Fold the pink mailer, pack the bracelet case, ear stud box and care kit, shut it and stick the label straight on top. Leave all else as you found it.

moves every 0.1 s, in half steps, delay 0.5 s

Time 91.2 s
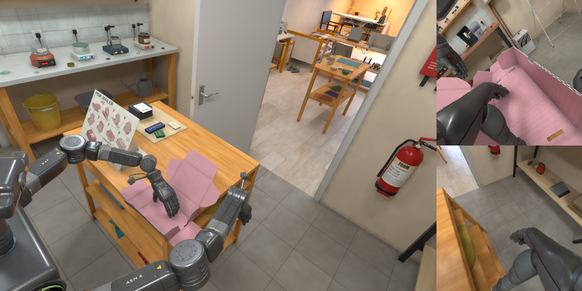C537 R542717423461580545589546497096t515487623i521606624m504606625r487607622l472604602e501661332 L464736434503600499426503567096t515512622i521395624m504394626r487393622l472396602e371674451

R505398515503508501500e479460524 Lm500505501
R511414530496502508500
R513438536493496511500
R507466527493494511500
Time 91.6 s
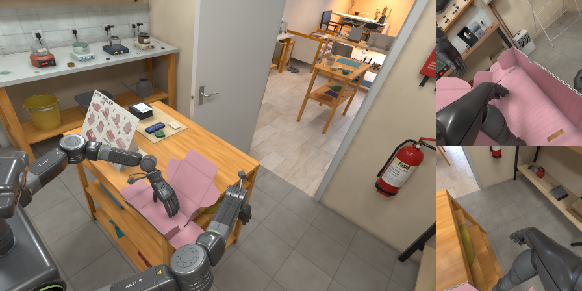C537 R540708418464581546591541499096t515487623i521606624m504606625r487607622l472604602e503653323 L464736434504600499426504567096t515512622i521395624m504394626r487393622l472396602e371674451

hold
hold
hold
hold
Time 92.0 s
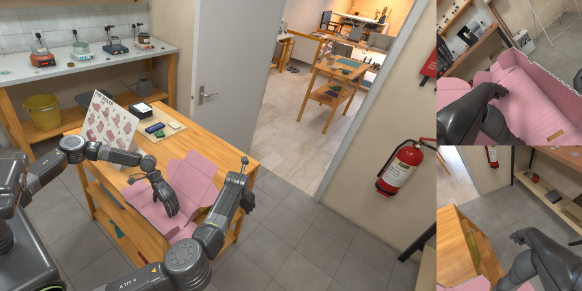C537 R542690421465580548591542496096t515487623i521606624m504606625r487607622l472604602e498649331 L464736434503600499426503567096t515513622i521395624m504394625r487393622l472396602e371674451

hold
hold
R498498501
R494496500499500498500
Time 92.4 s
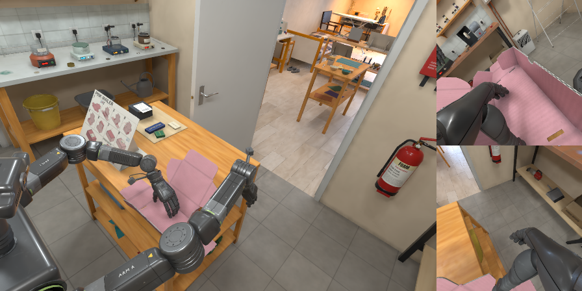C537 R542687423460580545589546497096t515487623i521606624m504606625r487607622l472604602e495650337 L464736434503600499426503567096t515513622i521395624m504394625r487393622l472396602e371674451

R487494498497498497500 Lm500504502
R478492497495496498500
R469490496492494496500
R463486496492492494500
R458482494491492493500e502480480
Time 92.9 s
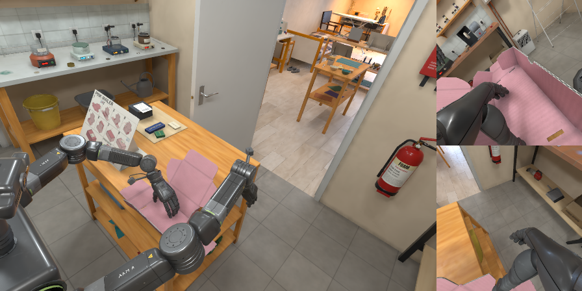C537 R542687423461580545589545497096t515487623i521606624m504606625r487607622l472604602e495650336 L464736434503600499426503567096t515513622i521395624m504394625r487393622l472396602e371674451

R451480492490490491500e502480476
R445476488489490487500e504480475
R440472485490488484500e503476471
R436466480491488480500e501472468
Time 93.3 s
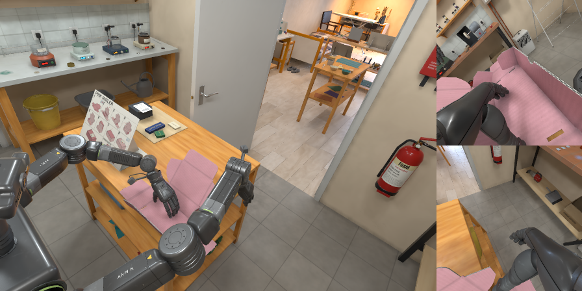C537 R536685423462583540591542498096t515487623i521606624m504606625r487607622l472604602e495646334 L464736434503600499426503567096t515512622i521395624m504394625r487393622l472396602e371674451

R435464476492488477500e499470462
R431460473493486475500e498470465 Lm501505502
R430458469495486472500e497472461
R429454466497486467500e496472459
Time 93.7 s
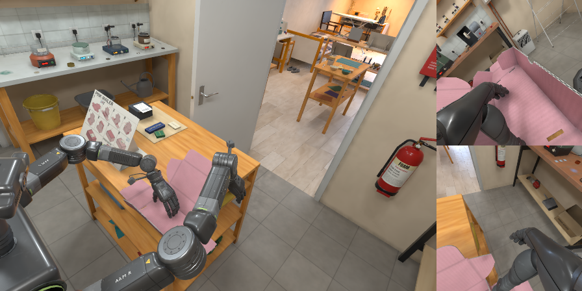C537 R526681420467589532594534502096t515487623i521606624m504606625r487607622l472604602e496642329 L464736434503600499426503567096t515512622i521395624m504394625r487393622l472396602e371674451

R427454462503488465500e496472459
R429452459506486462500e495472455
R430452457508486461500e495474455
R431454454510486463500e494478458
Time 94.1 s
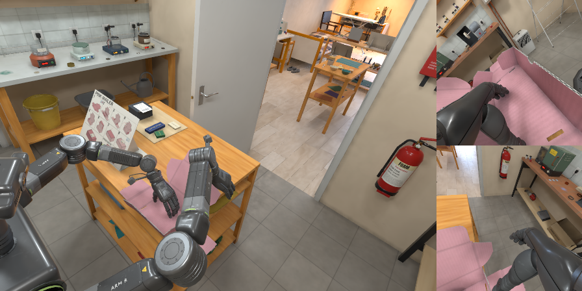C537 R513674415480595526598518509096t515487623i521606624m504606625r487607622l472604602e496636321 L464736434503600499426503567096t515512622i521395624m504393625r487393622l472396602e371674451

R431456454515486463500e493480456
R435458453517486462500e493482456
R435460453519486464500e492484460
R439464452520486466500
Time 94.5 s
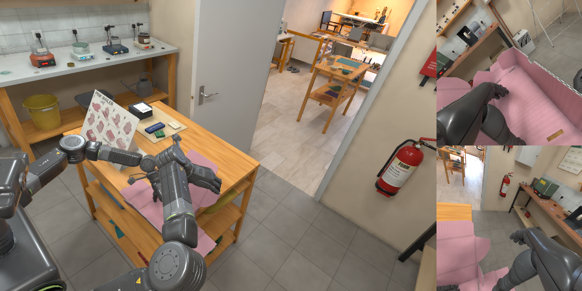C537 R501665407503596528598492518096t515487623i521606624m504606625r487607622l472604602e495631312 L464736434503600499426503567096t515512622i521395624m504393625r487393622l472396602e371674451

R441470453519486468500
R446472455520486472500
R451478458519486474500
R457482462517488477500
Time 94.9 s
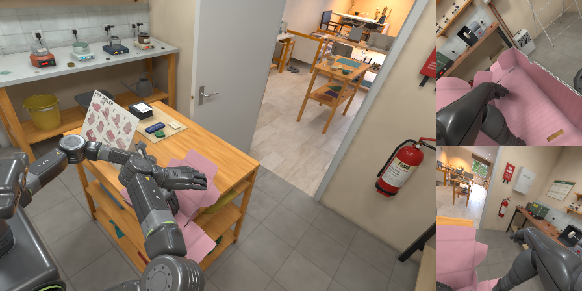C537 R488656398523588540591465524096t515487623i521606624m504606625r487607622l472604602e494627304 L464736434503600499426503567096t515512622i521395624m504393625r487393622l472396602e371674451

R463486466514488480500
R469488473514490485500
R478492478511492488500
R484496484507494491500e493494487
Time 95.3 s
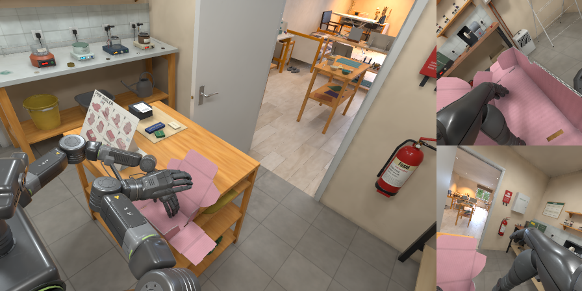C537 R478650389536576555579444525096t515487623i521606624m504606625r487607622l472604602e493625297 L464736434503600499426503567096t515512622i521395624m504393625r487393622l472396602e371674451

R491498493
Lt499495501
hold
hold
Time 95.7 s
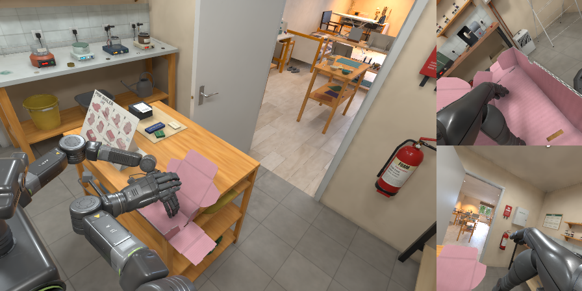C537 R471647383540565564570433524096t515487623i521606624m504606625r487607622l472604602e492625293 L464736434503600499426503567096t515512622i521395624m504393625r487393622l472396602e371674451

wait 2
R503500503
hold
R503502503
hold
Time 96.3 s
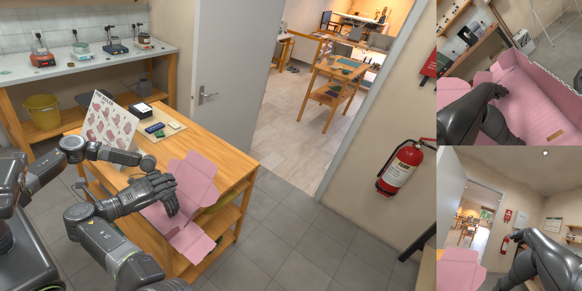C537 R470647382540564566568431524096t515487623i521606624m504606625r487607622l472604602e491624292 L464736434503600499426503567096t515512622i521395624m504394625r487393622l472396602e371674451

Lt500495501
hold
hold
hold
Lm501505501
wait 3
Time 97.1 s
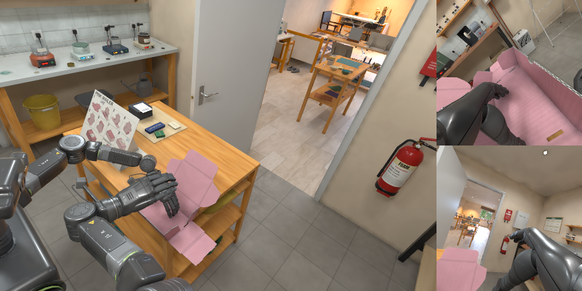C537 R470647382540564566568431524096t515487623i521606624m504606625r487607622l472604602e492624292 L464736434503600499426503567096t515512622i521395624m504394625r487393622l472396602e371674451

hold
R518500521
R538500542498500501500
R558502564496502501500e515518520
R571502577497502503500e516520526 Lm501506502
R578502585497502503500e516520533
R584502589495502504500e515522537
R585502587e510520541 Lt500495501
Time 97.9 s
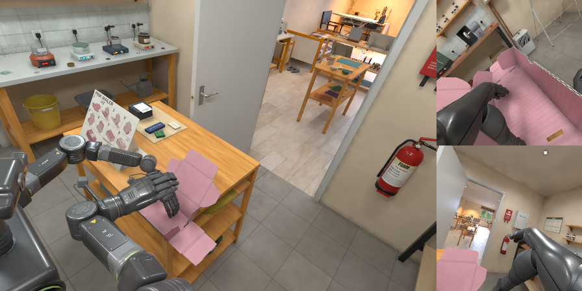C537 R473647385540564565568431525096t515487623i521606624m504606625r487607622l472604602e493625294 L464736434503600499426503567096t515512622i521395624m504393625r487393622l472396602e371674451

R585502587496502501500e508518546 Lm501505503
R585502587496502501500e506516549
R585504585496504501500e504516554
R586504582496504501500e501516557
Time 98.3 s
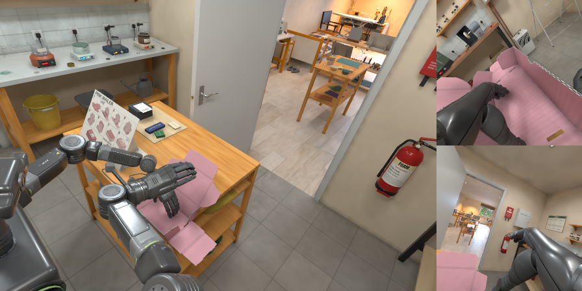C537 R487648401540567563570434526096t515487623i521606624m504606625r487607622l472604602e496629300 L464736434503600499426503567096t515513622i521395624m504394625r487393622l472396602e371674451

R588502582e497516558 Lt500495501
R592502580498502501500e496518561
R593504578498504501500e493520564
R592504576498504501500e489522572 Lm500505501
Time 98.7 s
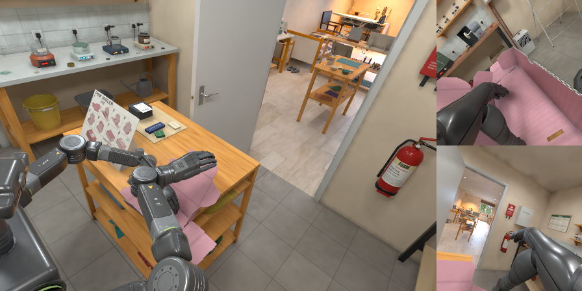C537 R503648417540570559572436527096t515487623i521606624m504606625r487607622l472604602e497632309 L464736434504600499426503567096t515512622i521395624m504394626r487393622l472396602e371674451

R593506573499506498500e485526577
R598508568499506498500e482532576
R601510558501506497500e480536577
R606516541502508495500e481542568
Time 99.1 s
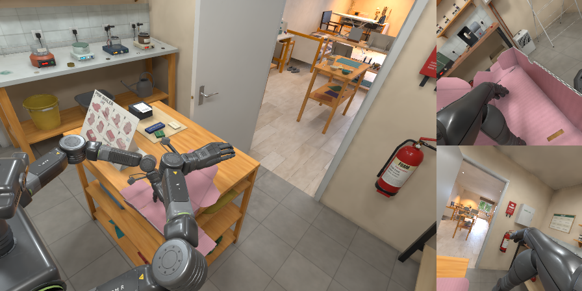C537 R520649433541572557573437527096t515487623i521606624m504606625r487607622l472604602e496635320 L464736434504600499426504567096t515512622i521395624m504394626r487393622l472396602e371674451

R605522521506510492500
R584534475507510489500
R555544434508510487500
R523550403510508486500
